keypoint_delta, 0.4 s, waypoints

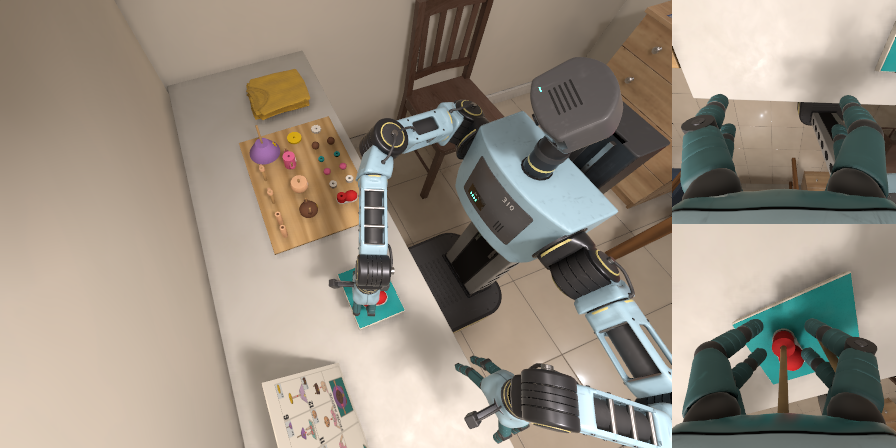R 54 877 229, -5 100 0, 2 0 100, 42, tips 19 -29 131, 19 29 131, -19 28 131, -19 -29 130. L 283 735 -9, 0 100 0, -39 0 92, 112, tips 19 66 131, 19 -66 131, -19 -66 131, -19 66 131. Base. Camera 945, -2 89 46, 100 2 0

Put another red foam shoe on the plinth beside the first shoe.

R495405513500500496500500505t500499500i500500500m500500500r500500501 L500500500501500500501500500 B500500500
